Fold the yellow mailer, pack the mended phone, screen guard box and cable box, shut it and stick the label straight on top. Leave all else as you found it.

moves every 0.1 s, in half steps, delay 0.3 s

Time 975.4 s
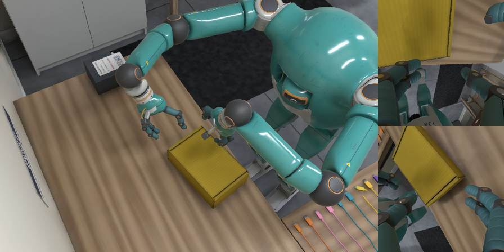C557 R488759419546587479412547502079t500451645i512548646m488548646e493728496 L523762420480590538444457571065t500542646i512460646m488459647e592732357

hold
hold
L500500502
hold
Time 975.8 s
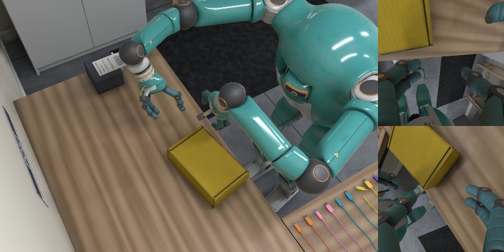C557 R487759434543587475412547509079t500451645i512548646m488548646e498728510 L523761432483590539450458576065t500542646i512460646m488459647e585732363

hold
hold
R493502519496514499500t500508500i500491500m500491500
R484504541493532495500t500512500i500488500m500488500
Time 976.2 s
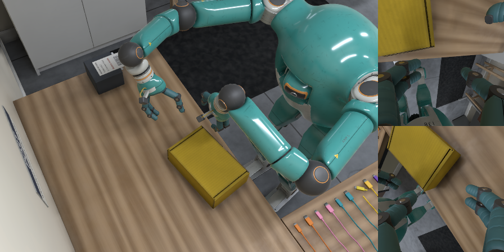C557 R487759433544587476412547509079t500451645i512548646m488548646e498728509 L522762431483590539450458575065t500542646i512460646m488459647e585732362

R476506566489548494500i500488500m500488500
R470508580485560492500t500511500i500488500m500488500
R469508588484566490500t500511500i500488500m500488500
R469508590484568488500t500512500i500488500m500488500
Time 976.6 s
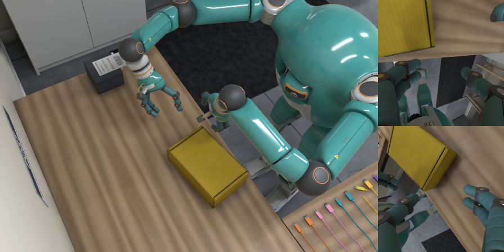C557 R486759435542586471413548515072t500455645i512544647m488544646e497730518 L522762431483590539450458575065t500542646i512460646m488459647e585733362

R469508588484570490500t500502500i500498500m500498500
R471508587484568490500t500506499i500495499m500496499
R471508585482568491500t500501500i500499500m500499500
R469508586482568491500t500506499i500496499m500496499
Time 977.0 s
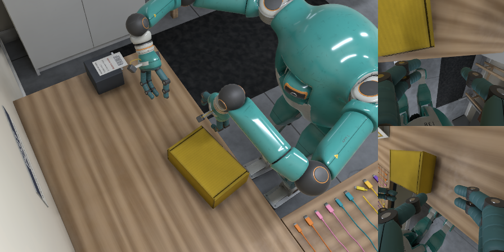C557 R478761455525578442435557549040t500471646i512528647m488528647e501734551 L522762431483590539450458575065t500542646i512460646m488459647e585733362

R469508586484568490500t500502500i500498500m500498500
R469508586484568490500t500503500
R468506584485570492500t500506498i500495499m500496499
R468506582485568492500t500501500i500500501m500500501
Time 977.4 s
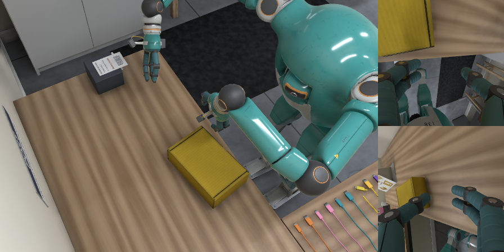C557 R472763471499570428465567566034t500474645i512525646m488525646e516724578 L522762431483590539450458575065t500542646i512460646m488459647e585733362

R472506569487556494500t500498501m500500501e542426496
R476504556491544495500i500502501e528440484
R481502547491538495500
R483502547491540493500
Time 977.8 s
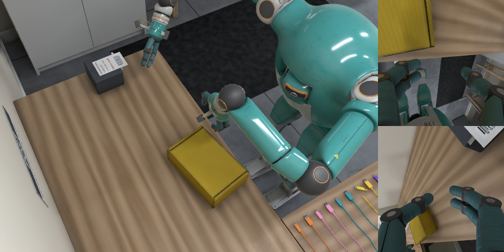C557 R464764492462562431510577563025t500479644i512521646m488522646e531701585 L522762431483590539450458575065t500542646i512460646m488459647e585733362

R478502556489550494500e508410410
R474504565487556494500e505440426
R475506561489548496500e501466453
R484504543493532495500e500484474
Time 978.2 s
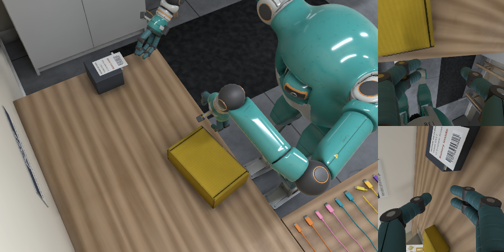C557 R459765504445559441532580550030t500476646i512523647m488523647e536684576 L522762431483590539450458575065t500542646i512460646m488459647e585733362

R493502521498516498500e500492488
hold
hold
hold
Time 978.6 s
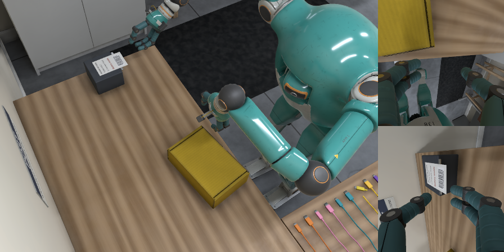C557 R454766516430557458549582530030t500476646i512523647m488523647e537675564 L522762431483590539450458575065t500542646i512460646m488459647e585732362

R491516493e484516504
R482532487500498500500e469532509
R475542484
R473544482500498500500
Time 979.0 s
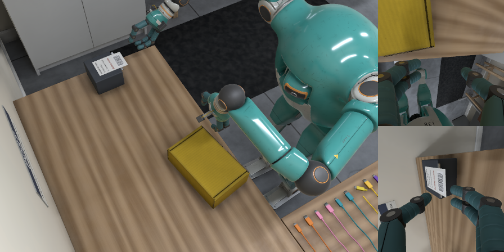C557 R454766516429557459549582529030t500476646i512523647m488523647e537675564 L522762431483590539450458575065t500542646i512460646m488459647e585732362

R475538484
R477528485500498500500
R477514483
R475506484
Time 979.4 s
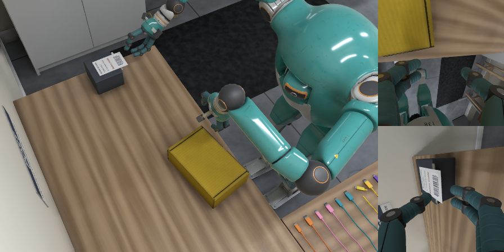C557 R449774513429557459549582529030t500476646i512523647m488523647e528682564 L522762431483590539450458575065t500542646i512460646m488459647e585732362

R476502486
R478502487
R487502492
hold
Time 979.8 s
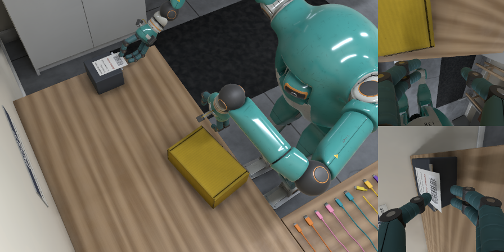C557 R444778509430557458549582530030t500476646i512523647m488523647e523687562 L522762431483590539450458575065t500542646i512460646m488459647e585732362

hold
hold
Rt500505500i500495500m500495500
hold
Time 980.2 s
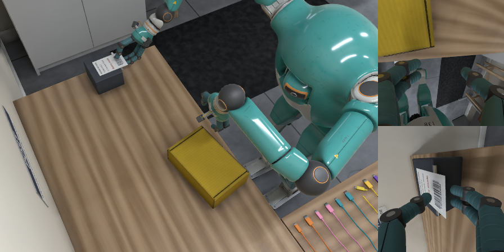C557 R441779508430557458549582530030t500476646i512523647m488523647e522689560 L522762431483590539450458575065t500542646i512460646m488459647e585732362

Rt500506500i500494500m500495500
Rt500506500i500494500m500494500
Rt500506500i500494500m500495500
Rt500506500i500494500m500494500
Rt500506500i500494500m500494500
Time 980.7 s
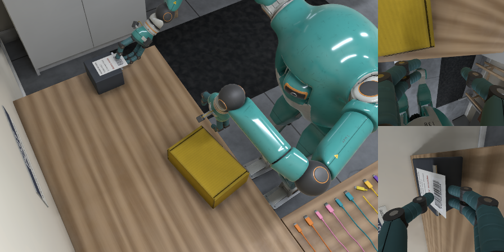C557 R441779508430557458549582530021t500481646i512519647m488519647e522689560 L522762431483590539450458575065t500542646i512460646m488459647e585733362

Rt500506500i500494500m500494500
Rt500506500i500494500m500494500
Rt500505500i500494500m500494500
Rt500502499i500498499m500499499
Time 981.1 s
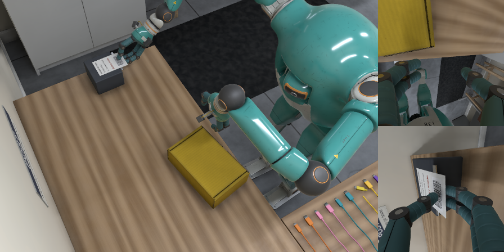C557 R441779508430557458549582530008t500488646i512512647m488513647e522689560 L522762431483590539450458575065t500542646i512460646m488459647e585733362

Rt500505497i500495497m500496498
Rt500509495i500493496m500494497
Rt500512494i500491496m500492496
Rt500511495m500493497
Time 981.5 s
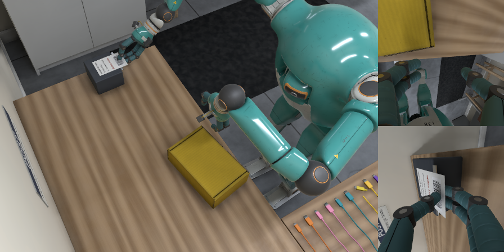C557 R441779508430557458549582530000t500491647i512508648m488509648e522689560 L522762431483590539450458575065t500542646i512460646m488459647e585733362

hold
Ri500493497
hold
hold
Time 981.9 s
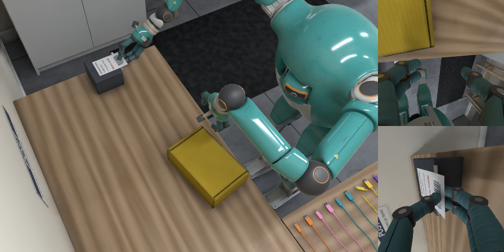C557 R441779507430557458549582530000t500492645i512507646m488507646e522689560 L522762431483590539450458575065t500542646i512460646m488459647e585732362

R507488503 L490500477493498497500t500492500i500508500m500508500
R511474506 L481498452487496494500t500488500i500512500m500512500
R515470508 L471498430481494493500t500488500i500512500m500512500
R513466508 L463500415474492492500t500497499i500502500m500502500
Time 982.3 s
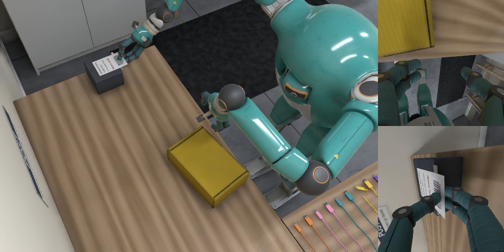C557 R441779507430557458549582530000t500492645i512507646m488507646e522689560 L522762431483590539450458575065t500542646i512460646m488459647e585733362

R513466508 L457498405470492490500t500486496i500511498m500511498
R516464510 L457498401470492488500t500497500i500502500m500502500
R523458515 L459500403472490490500t500486497i500511498m500511498
R529454516 L462500409472490492500t500503502i500500501m500500501
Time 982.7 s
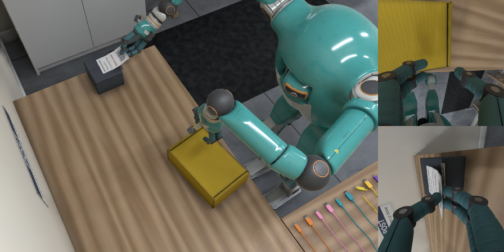C557 R444772509430557458549582530000t500493645i512507646m488506646e526684562 L515762414487596523443474578044t500531645i512470646m488470647e584728364

R529458516 L468500426477494493500t500503501i500499501
R523464515 L478498449483496495500
R511480508 L488500474
hold
